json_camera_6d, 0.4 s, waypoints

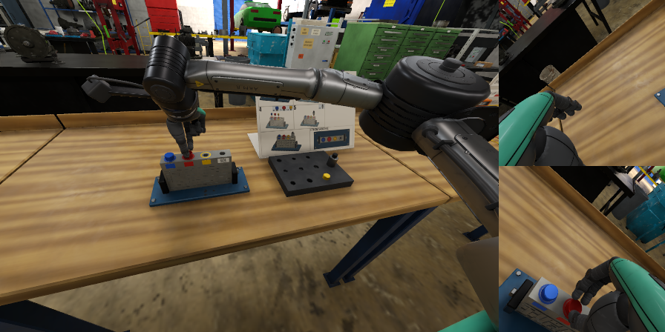R -157 -43 430, -4 77 64, -24 -63 74, 14, tips 16 32 124, 23 60 125, 6 60 125, -10 43 56, -22 42 51. L -397 -84 202, -5 77 63, 25 63 -74, 96, tips 15 12 123, 21 -106 124, 4 -106 125, -13 -107 122, -28 -104 102. Base. Head -15 28. Camera 384, 5 -77 -63
{"right": {"position": [-0.157, -0.043, 0.430], "rotation": [-0.970, 0.119, -0.211, -0.238, -0.630, 0.739], "gripper": 0.014, "thumb": [0.016, 0.032, 0.124], "index": [0.023, 0.060, 0.125], "middle": [0.006, 0.060, 0.125], "ring": [-0.010, 0.043, 0.056], "little": [-0.022, 0.042, 0.051]}, "left": {"position": [-0.397, -0.084, 0.202], "rotation": [0.966, -0.122, 0.229, 0.254, 0.625, -0.738], "gripper": 0.096, "thumb": [0.015, 0.012, 0.123], "index": [0.021, -0.106, 0.124], "middle": [0.004, -0.106, 0.125], "ring": [-0.013, -0.107, 0.122], "little": [-0.028, -0.104, 0.102]}, "base": [0.000, 0.000, 0.000], "head": [-0.262, 0.489]}

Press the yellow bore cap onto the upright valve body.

{"right": {"position": [-0.155, -0.047, 0.426], "rotation": [-0.970, 0.121, -0.210, -0.239, -0.627, 0.741], "gripper": 0.030, "thumb": [0.016, 0.023, 0.124], "index": [0.024, 0.069, 0.125], "middle": [0.006, 0.069, 0.125], "ring": [-0.010, 0.042, 0.060], "little": [-0.022, 0.041, 0.054]}, "left": {"position": [-0.397, -0.084, 0.203], "rotation": [0.966, -0.122, 0.229, 0.254, 0.625, -0.738], "gripper": 0.096, "thumb": [0.015, 0.012, 0.123], "index": [0.021, -0.106, 0.124], "middle": [0.004, -0.106, 0.125], "ring": [-0.013, -0.107, 0.122], "little": [-0.028, -0.104, 0.102]}, "base": [0.000, 0.000, 0.000], "head": [-0.262, 0.489]}
